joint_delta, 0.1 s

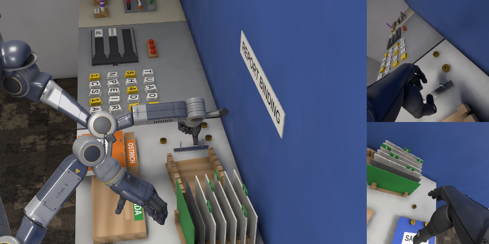R joints 43 72 -57 101 49 -97 39, 539 -203 1095, 0 0 -100, 100 0 0, 96, tips 15 -12 123, 21 106 124, 4 106 125, -13 107 122, -28 104 102. L joints -5 65 39 32 -72 -91 90, 619 373 906, 0 0 -100, 26 -96 0, 17, tips 17 -24 106, 17 -69 107, 6 -44 74, -10 -40 66, -21 -40 59. Torso joints 610. Base. Camera 779 -1235 2135, -10 81 -58, 99 12 0

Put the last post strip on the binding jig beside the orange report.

L507490499477504518522501t500500500i499500500m500500500r500500500l500500499
